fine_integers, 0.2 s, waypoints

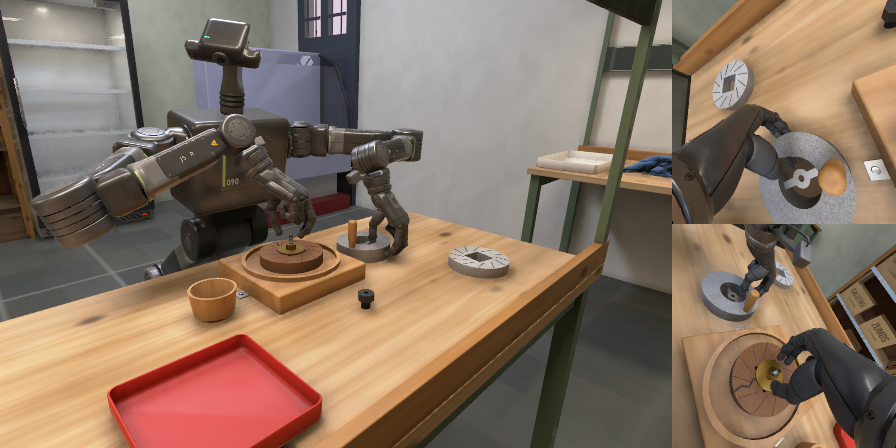R 404 -82 110, 0 0 -100, 77 64 0, 33, tips 15 22 124, 24 71 125, 6 71 125, -10 40 66, -21 39 59. L 463 153 25, -26 -7 -96, -93 -25 27, 30, tips 15 -24 124, 24 -68 125, 7 -70 126, -10 -43 56, -22 -42 51. Base. Camera 1059 -586 394, -68 66 -31, 70 72 1
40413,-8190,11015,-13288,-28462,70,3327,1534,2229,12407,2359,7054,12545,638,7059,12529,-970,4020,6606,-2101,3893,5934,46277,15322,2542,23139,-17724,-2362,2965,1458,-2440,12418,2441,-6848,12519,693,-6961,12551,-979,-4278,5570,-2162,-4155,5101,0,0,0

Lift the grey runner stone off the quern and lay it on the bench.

40387,-8282,9722,-13287,-28469,79,3320,1524,2253,12405,2366,7060,12506,635,7043,12534,-1055,4027,6570,-2068,3896,5884,46234,15331,2347,23091,-17680,-2470,2981,1458,-2340,12418,2441,-6948,12519,693,-7061,12551,-995,-4262,5567,-2112,-4113,5142,-7,16,0
